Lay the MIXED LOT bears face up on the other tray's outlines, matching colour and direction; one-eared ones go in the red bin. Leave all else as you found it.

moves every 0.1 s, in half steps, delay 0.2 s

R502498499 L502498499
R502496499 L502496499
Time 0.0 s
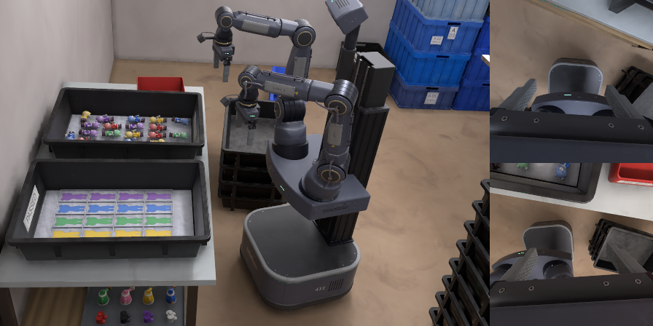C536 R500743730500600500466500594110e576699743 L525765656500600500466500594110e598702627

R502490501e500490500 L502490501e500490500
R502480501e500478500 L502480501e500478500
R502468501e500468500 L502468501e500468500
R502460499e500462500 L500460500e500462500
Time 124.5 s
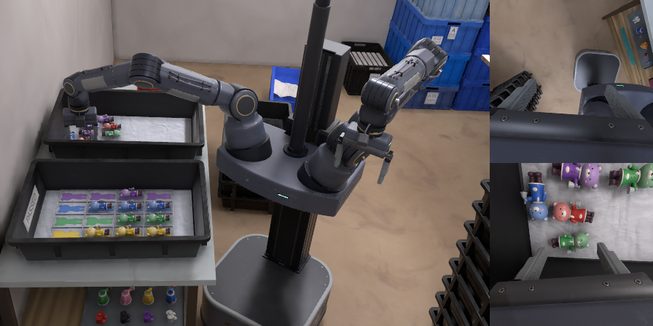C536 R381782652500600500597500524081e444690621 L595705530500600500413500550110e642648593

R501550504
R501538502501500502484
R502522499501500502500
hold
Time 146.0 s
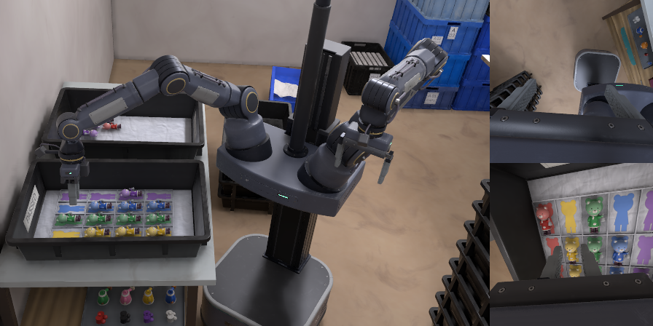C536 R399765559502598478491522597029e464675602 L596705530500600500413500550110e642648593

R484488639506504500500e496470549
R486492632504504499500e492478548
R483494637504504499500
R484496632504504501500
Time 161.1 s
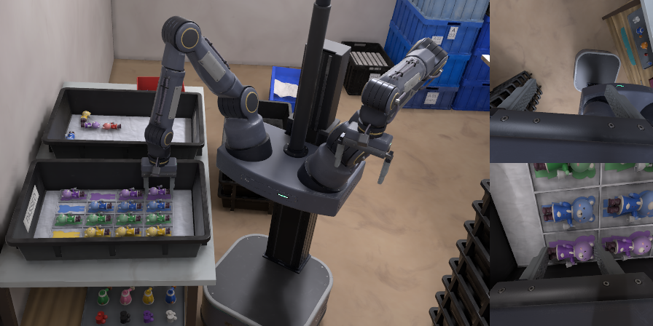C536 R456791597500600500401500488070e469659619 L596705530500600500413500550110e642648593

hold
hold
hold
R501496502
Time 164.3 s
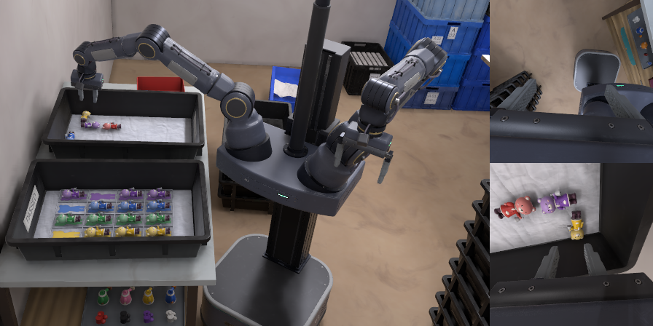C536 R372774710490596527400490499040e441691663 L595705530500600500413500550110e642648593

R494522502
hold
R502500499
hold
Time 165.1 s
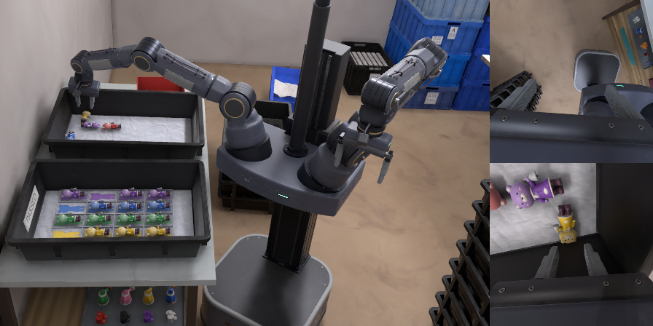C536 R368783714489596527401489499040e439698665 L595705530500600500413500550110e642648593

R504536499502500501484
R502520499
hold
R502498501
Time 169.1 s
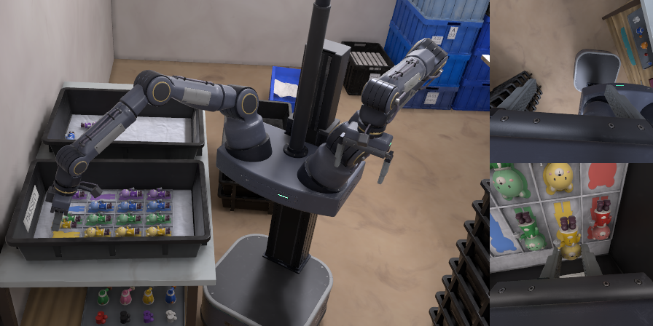C536 R387783543474596487511489401030e452693601 L596705530500600500413500550110e642648594

R501520502501498502500
R501540502
R502542501
R501524502500500500510
R501510504
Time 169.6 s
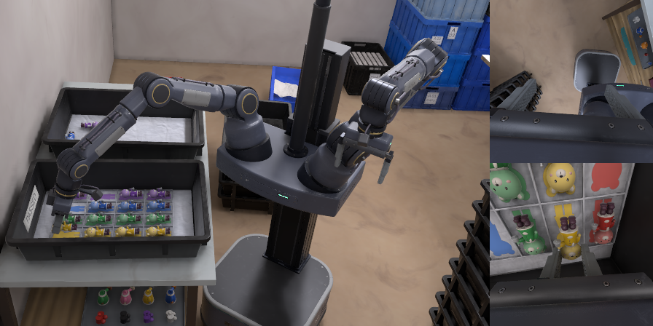C536 R387789543473596487512490401030e452696600 L596705530500600500413500550110e642648593

hold
hold
R502496499
R502482499
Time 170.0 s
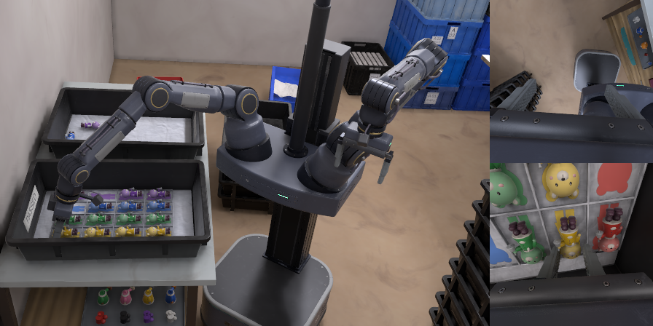C536 R387791544473596487512490401040e451697599 L596705530500600500413500550110e642648593

R501460504
R501432516498504499500
R500412534497512497500
R499412565494528494500
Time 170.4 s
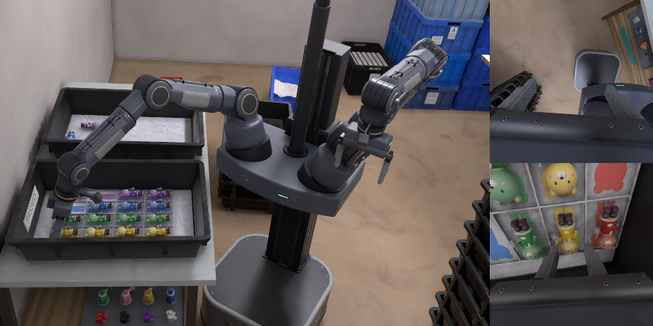C536 R387786544474596487512490401040e452692602 L596705530500600500413500550110e642648593

R498422597489544491500
R497440622485562486500
R496454633482576482500
R496470631482582481500
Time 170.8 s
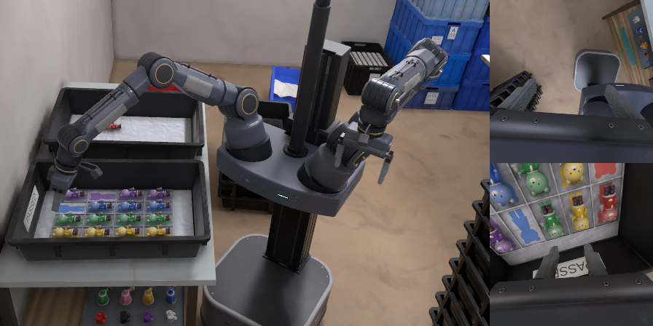C536 R387769560475596487487483402040e455675615 L596705530500600500413500550110e642648593

R496478633484584482500e515460556
R496484639486584481500e514468552
R498486637486582481500e511476549
R498490639486584481500
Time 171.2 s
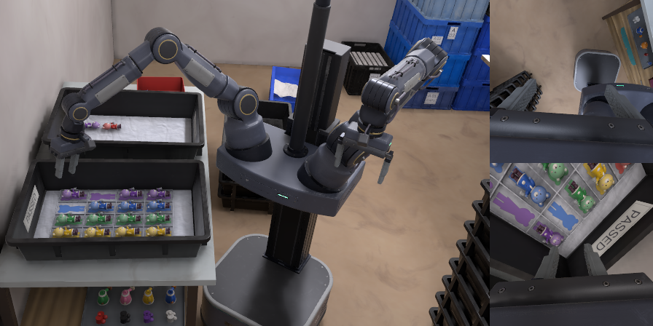C536 R386763587481597488432478430040e458666628 L595705530500600500413500550110e642648593

R498494637488582483500
R498498639490584482500
R497498635490582482500
R497498635492582481500
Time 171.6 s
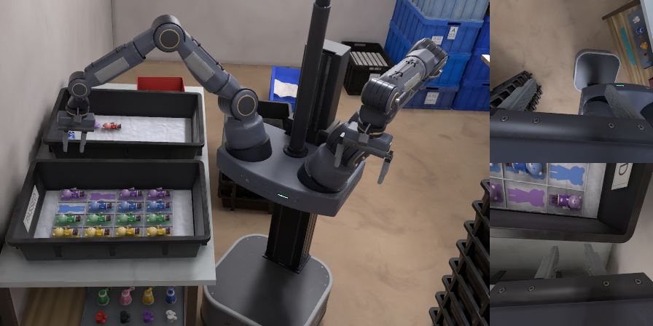C536 R385761617486598488402485485040e458664638 L596705530500600500413500550110e642648593

R498498637495584483500
R497502635495582483500
R498504637495584483500
R498510637497584484500
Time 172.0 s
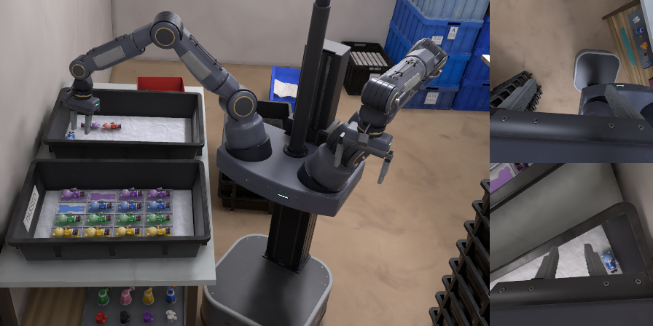C536 R384761645492599489411498545040e456666645 L595705530500600500413500550110e642648593

R498518637499584484500
R498530632500578485500
R498544626500572487500
R498558603499552490500
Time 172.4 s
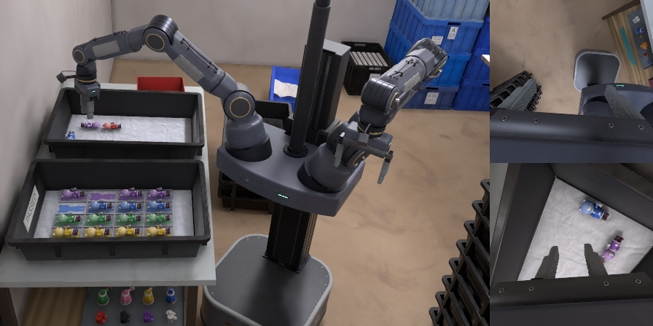C536 R383765674498599490453508588040e448676653 L595705530500600500413500550110e642648593

R499568578500532494500
R501562544501516498500
R501546518
R501522504
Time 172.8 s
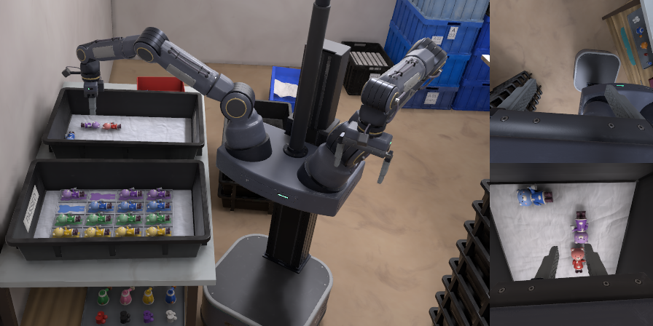C536 R382777694502599489486511598040e442690661 L595705530500600500413500550110e642648593

hold
R502498499
hold
hold
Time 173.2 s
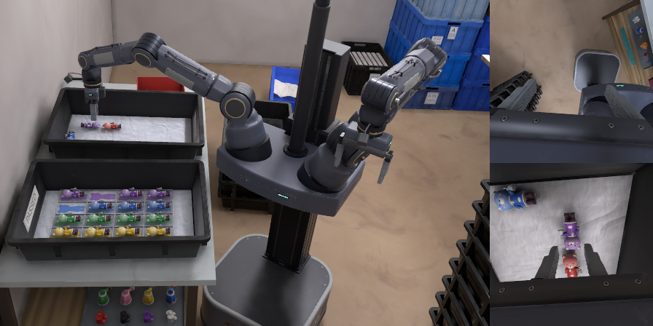C536 R382782695501599490487510599040e441692662 L595705530500600500413500550110e642648593

hold
R504496499
hold
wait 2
R502520499
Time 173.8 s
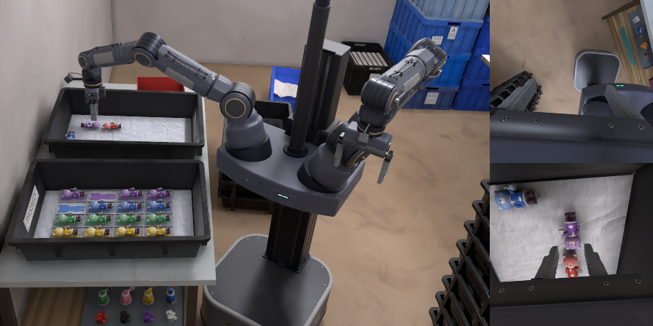C536 R382782695501599490487510599040e441691661 L595705530500600500413500550110e642648593

R501544498
R501550498
R502540499500500500485
R502520499e493516496
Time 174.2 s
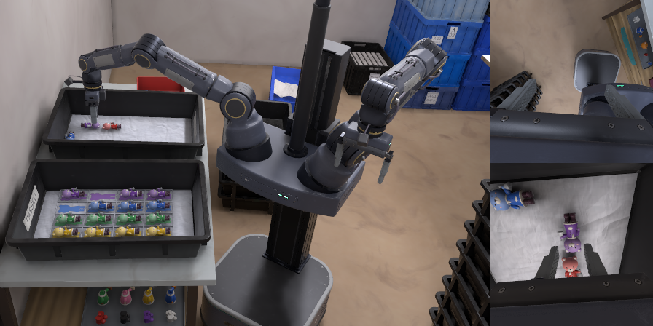C536 R382788694502599490487510599040e439695662 L595705530500600500413500550110e642648593

hold
hold
hold
hold
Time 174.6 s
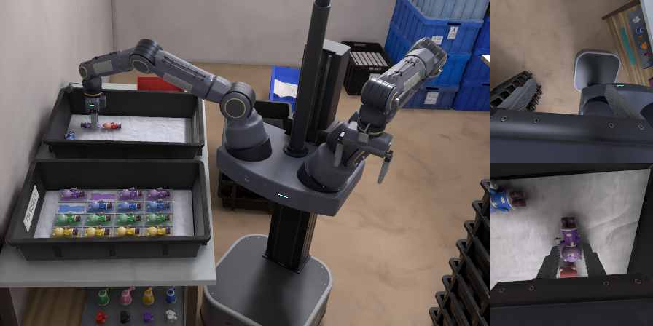C536 R382792694501599490487510599031e439697661 L595705530500600500413500550110e642648593

R502494501498500501492
R502480501
R502460499
R503430491
R506404479502498501500
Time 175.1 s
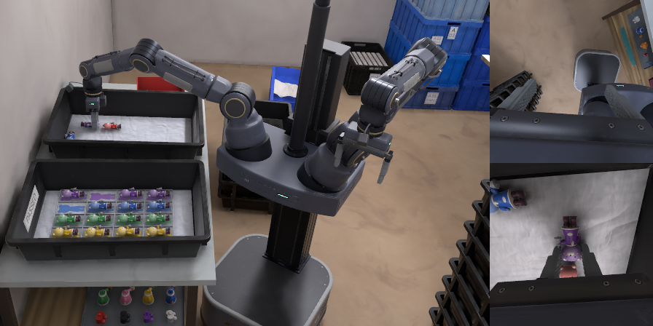C536 R382790694501599489487511599030e439695661 L595705530500600500413500550110e642648593

R513394452502486501500
R520400423501468504500
R525422403504442505500
R526442392504418507500
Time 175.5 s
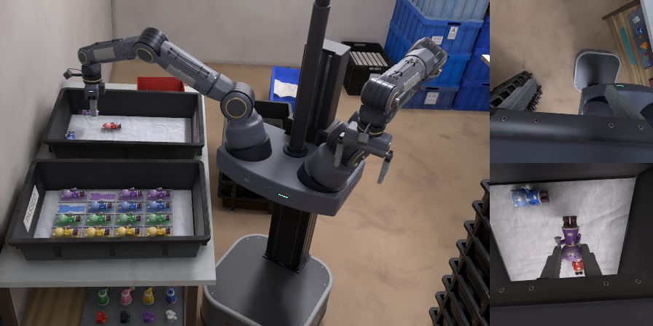C536 R384771687501600490480510598030e446679655 L595705530500600500413500550110e642648593

R527464389506404505500
R527474389506402505500
R528484387506402505500
R526488387506402505500
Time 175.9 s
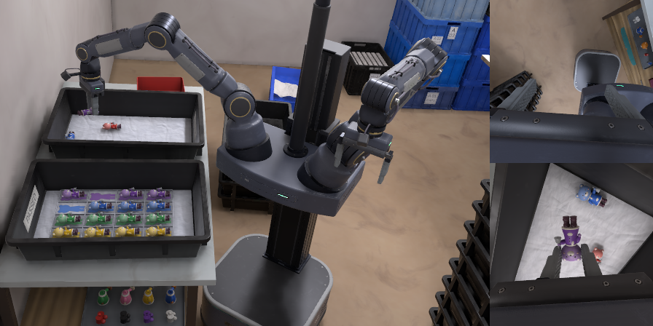C536 R389760665501600494428505569030e456665647 L595705530500600500413500550110e642648593

R528492385506400505500e527476471
R527496389505404503500
R527498389504404501500
R526498387506402498500
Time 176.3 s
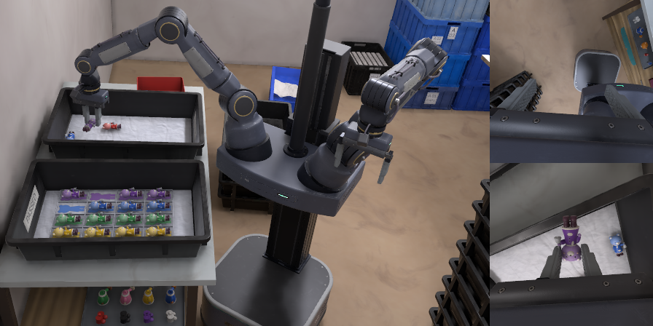C536 R394758641500600499400500505030e462660642 L595705530500600500413500550110e642648593

R527500389506404498500
R528500387506402498500
R527500389505404496500
R526504392505404496500
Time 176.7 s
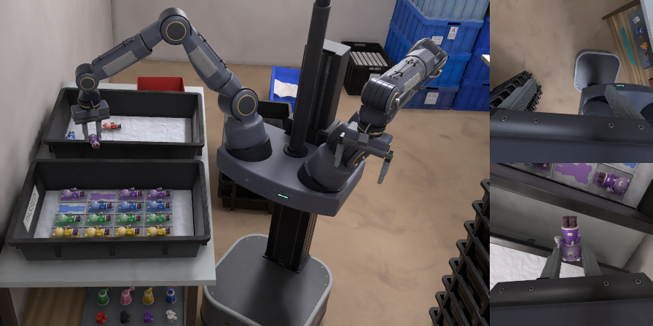C536 R400759617500600504421502438030e463659636 L595705530500600500413500550110e642648593

R521534410506408494500
R518566428506412494500
R511590459505432494500
R506596479501450498500
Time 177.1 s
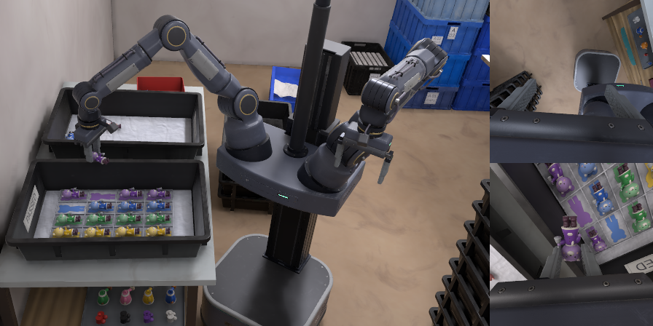C536 R405763596499600509480509402030e459665627 L596705530500600500413500550110e642648593

R504578493499472498500
R502550499500490500500
R501524502
hold
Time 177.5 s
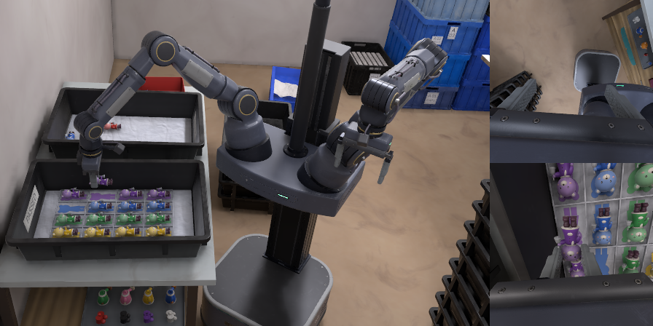C536 R406781591499599510511510401030e453673623 L595705530500600500413500550110e642648593

hold
R502498501
hold
R501510502
R501532502
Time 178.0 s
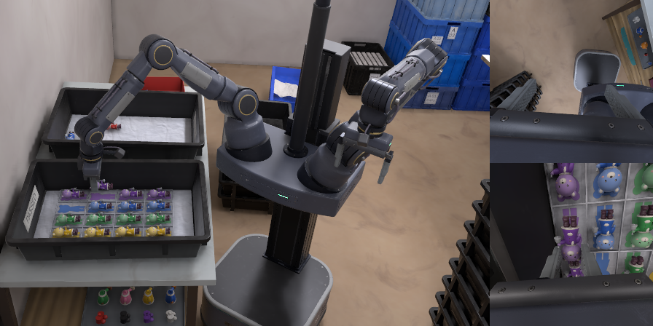C536 R406783591498599510511510401030e453674623 L596705530500600500413500550110e642648593

R501542502
R501534502
R501518502500500500510
R502508501
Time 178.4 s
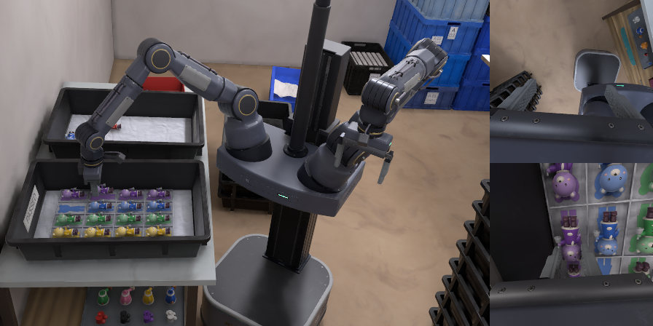C536 R406790591499599510511511401030e450678621 L595705530500600500413500550110e642648593

hold
hold
R501488502
R501472502e510484499
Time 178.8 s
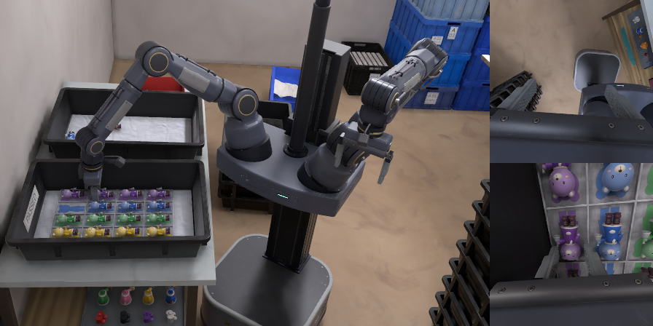C536 R406792591499599511511511401040e450679621 L596705530500600500413500550110e642648593

R502448501
R502424501
R502400506500502500500
R500382515498508501500
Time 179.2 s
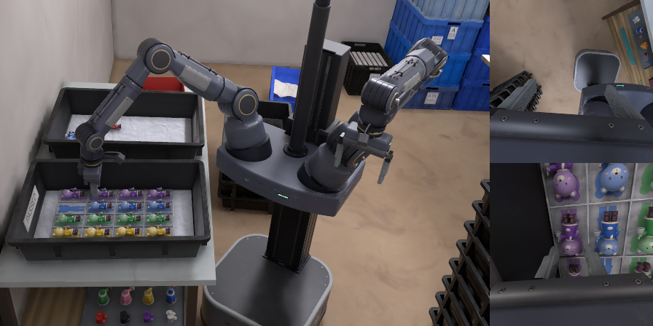C536 R406784591498599511511511401040e453673622 L595705530500600500413500550110e642648593

R499382530496516501500
R497402547496526501500
R497434572494536502500
R495470594494542502500
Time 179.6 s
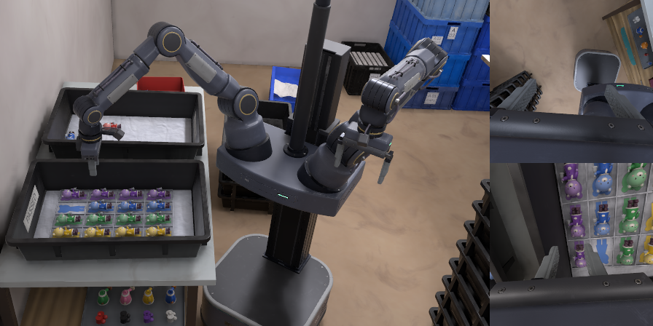C536 R405761595498600509503509400040e461662632 L596705530500600500413500550110e642648593

R492490617492548500540
R492498626492550500540
R492500626492550500540
R492500626494550500540
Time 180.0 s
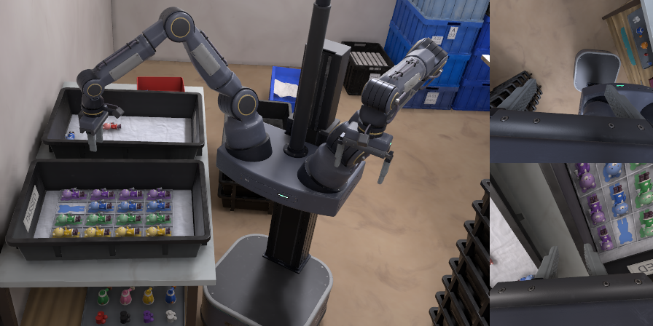C536 R404755616500600504471503404040e466656643 L596705530500600500413500550110e642648593

R493498628493550498540
R494500631493552498540
R491504630493552498540
R492508626493552498540
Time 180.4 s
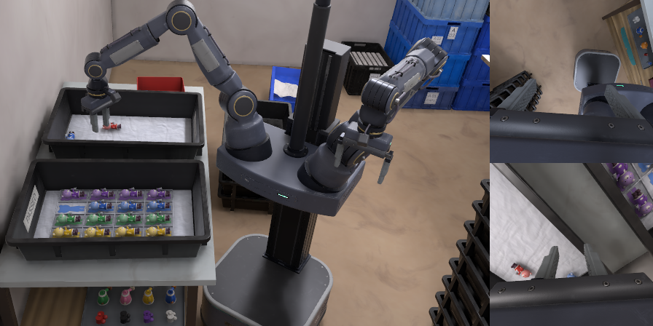C536 R402755643501600498439499421040e467656651 L595705530500600500413500550110e642648593

R492516626493550496538
R492526624493550496500
R494542617492550494500
R494558611494548494500
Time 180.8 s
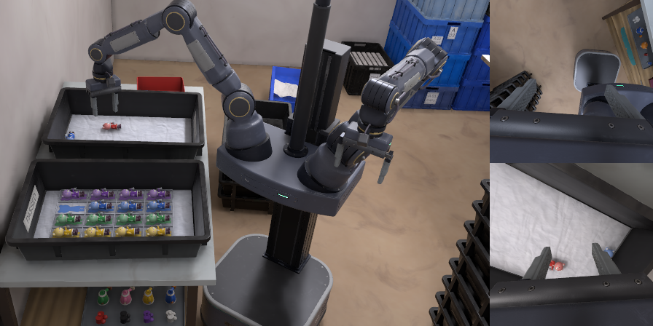C536 R400758670501600492414497450078e462661658 L596705530500600500413500550110e642648593

R496572591496540495500
R496582564497528497500e456562526
R498574534498516499500
R501558516
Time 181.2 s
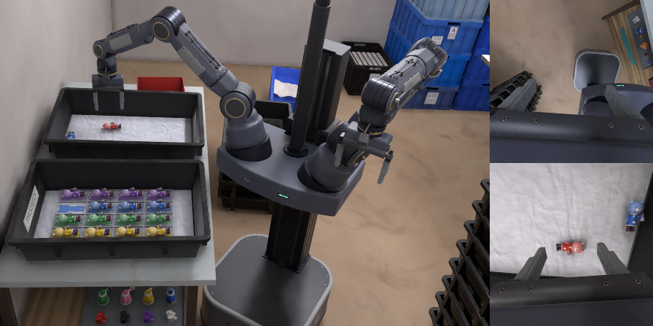C536 R398771691502599487402500480081e452673665 L595705530500600500413500550110e642648593

R502532506
R502512499
hold
hold
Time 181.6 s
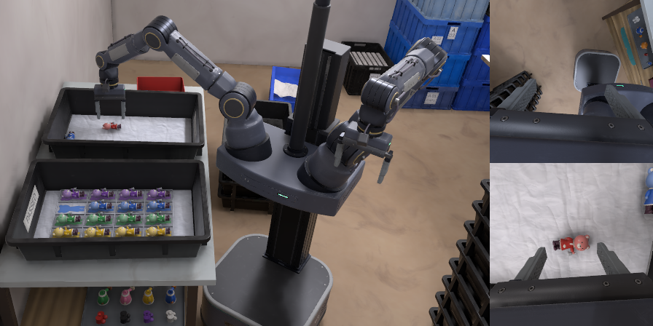C536 R398782694502599486401500484081e449679667 L595705530500600500413500550110e642648593

hold
R502520499
R504542499500498500500
R504548499
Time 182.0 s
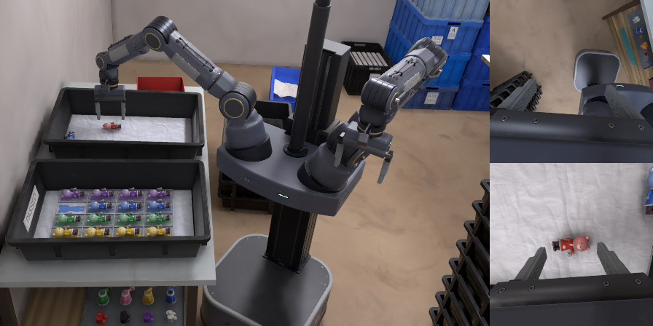C536 R398783694502599486401500484081e449679667 L595705530500600500413500550110e642648593

R502536499501498502484
R502522499
hold
hold
